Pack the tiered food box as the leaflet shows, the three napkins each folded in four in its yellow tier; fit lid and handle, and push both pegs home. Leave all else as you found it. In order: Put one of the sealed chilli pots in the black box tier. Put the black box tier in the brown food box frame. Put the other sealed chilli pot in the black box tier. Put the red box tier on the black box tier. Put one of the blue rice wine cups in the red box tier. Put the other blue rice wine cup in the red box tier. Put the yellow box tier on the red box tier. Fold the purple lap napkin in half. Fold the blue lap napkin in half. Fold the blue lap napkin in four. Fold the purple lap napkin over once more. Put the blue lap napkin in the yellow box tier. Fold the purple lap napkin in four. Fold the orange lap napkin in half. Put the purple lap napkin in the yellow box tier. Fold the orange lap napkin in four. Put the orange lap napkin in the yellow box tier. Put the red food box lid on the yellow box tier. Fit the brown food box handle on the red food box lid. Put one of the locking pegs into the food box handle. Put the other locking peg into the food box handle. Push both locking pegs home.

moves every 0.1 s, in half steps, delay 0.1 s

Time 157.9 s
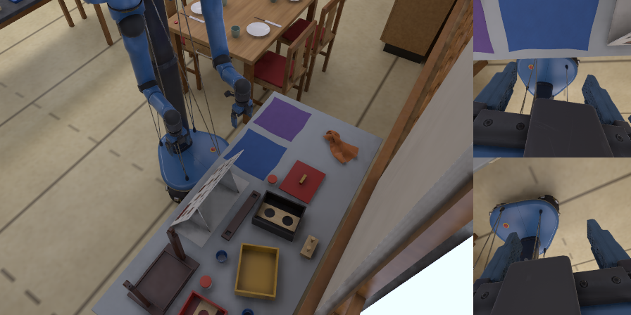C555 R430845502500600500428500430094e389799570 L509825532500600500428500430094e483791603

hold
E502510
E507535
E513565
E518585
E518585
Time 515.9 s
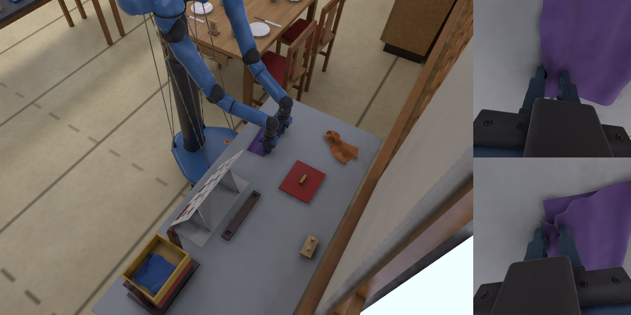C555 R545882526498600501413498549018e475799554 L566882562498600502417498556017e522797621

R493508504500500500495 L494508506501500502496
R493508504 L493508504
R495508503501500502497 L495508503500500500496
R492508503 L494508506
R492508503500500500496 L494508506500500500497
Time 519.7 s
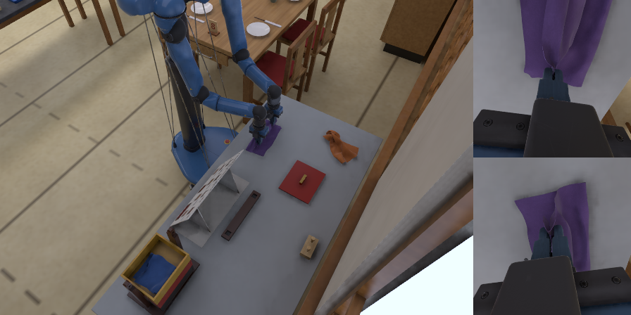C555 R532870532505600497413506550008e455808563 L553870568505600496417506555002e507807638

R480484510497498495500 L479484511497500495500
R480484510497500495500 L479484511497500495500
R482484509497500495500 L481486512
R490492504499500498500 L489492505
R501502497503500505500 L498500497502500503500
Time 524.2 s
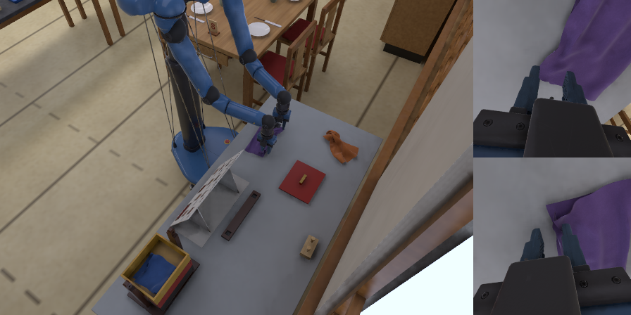C555 R542875522503600498416504553029e468803555 L563873563500600500403500522035e517801627

R488476489500496500500 L492496514500466500503
R480478487500494500500 L491496513500466500500
R477478486500494500503 L491496513500466500504
R476480484497496499500 L492496514500464500500
R475478483497496499504 L492496514500464500505
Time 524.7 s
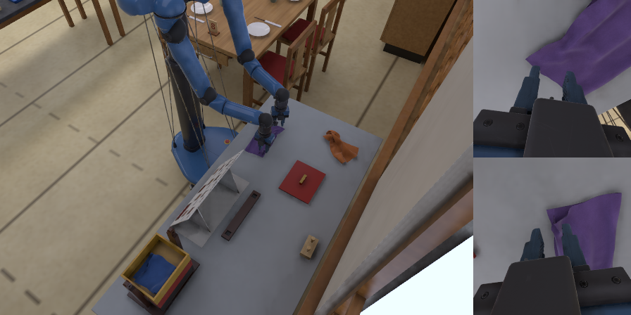C555 R539870519504600498413504550029e465804555 L561872566500600500400500492036e515803630

R475480483500494500500 L492496514500466500500
R478478483500494500500 L494494513500466500500
R476480484499494498500 L494496513501466502500
R475480483 L492498514501466502500
R475478483498496501500 L491496513500466500500
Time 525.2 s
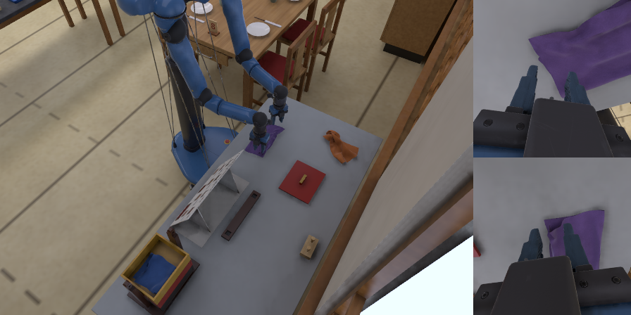C555 R531863514505600497411506545033e459807556 L560871570500600500410500456041e512805635

R476478484498494501500 L493496511500466500503
R479480485499494498500 L494496513500468500500
R482482486 L494496513500472500500
R484486489500498500500 L495498510500478500500
R489490493500496500500 L497498507500484500500
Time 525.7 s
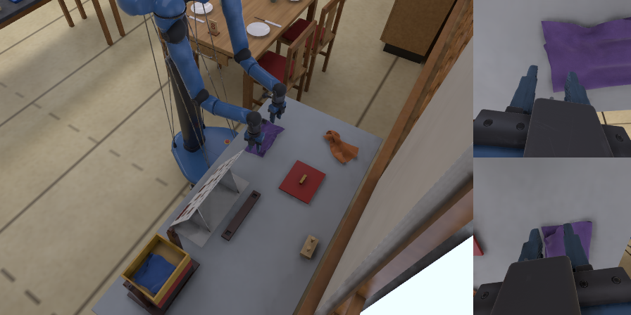C555 R525858510506600496409507541033e455807556 L558870574500600500427500432041e510807638

L499498503500490500500
R497498499
hold
R500500500
hold
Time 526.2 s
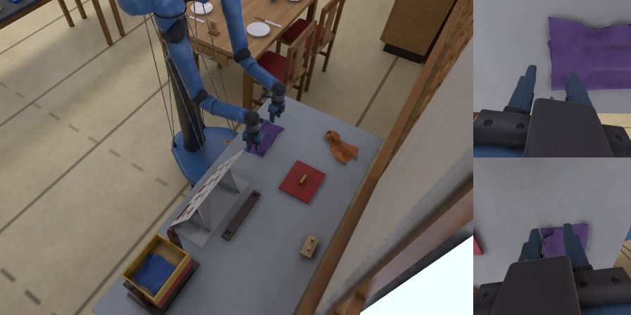C555 R524857509506600497409507540033e455808556 L558869574500600500431500427044e510807638

hold
L497504499500498500500
L496508498500496500500
L498512497498492501500
L498514497498490501500
L496516498498490501500
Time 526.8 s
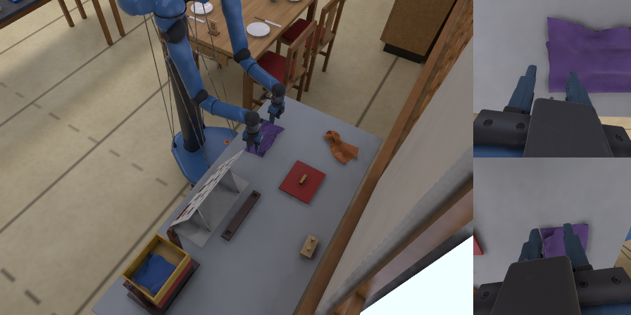C555 R524857509506600497409507540033e455808556 L557872574499600499435499424044e510807638

L497518495498488501500
L495520496500486500500
L497518495500488500500
L498516497498492501500
L499514498
